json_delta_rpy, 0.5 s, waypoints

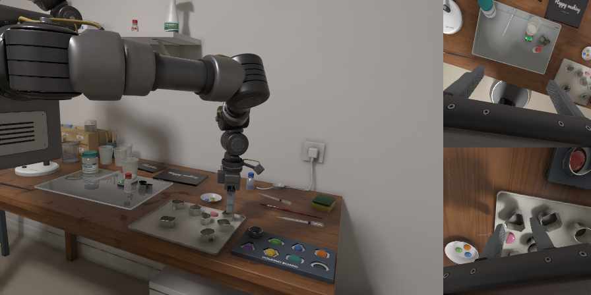R 592 -304 815, 0 0 -100, -84 -54 0, 45. L 425 202 1161, 25 7 -97, 28 -96 0, 110. Base. Camera -191 -743 1209, 83 51 -22, 54 -84 6

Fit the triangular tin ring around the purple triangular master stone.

{"right": {"position": {"x": 2.1, "y": 6.3, "z": -29.2}, "rotation": {"roll": 0.0, "pitch": 0.0, "yaw": 1.4}}, "left": {"position": {"x": -0.4, "y": -0.6, "z": 0.1}}}
